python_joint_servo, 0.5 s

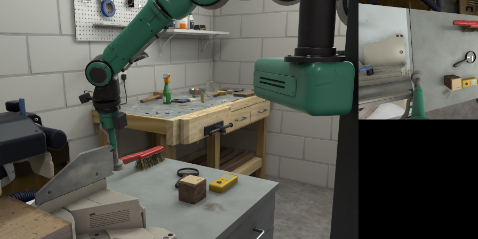R joints -64 72 7 52 -18 49 30, 369 496 953, 22 -9 -97, 70 -68 22, 40. Torso joints 912. Camera -569 476 1272, 97 -16 -20, -16 -99 -1
arm.servo_j([-1.123, 1.252, 0.119, 0.913, -0.314, 0.862, 0.515])
arm.gripper.move(0.040)
torso.move(0.912)

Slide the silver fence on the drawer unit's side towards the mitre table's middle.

arm.servo_j([-1.158, 1.282, 0.103, 0.874, -0.312, 0.893, 0.542])
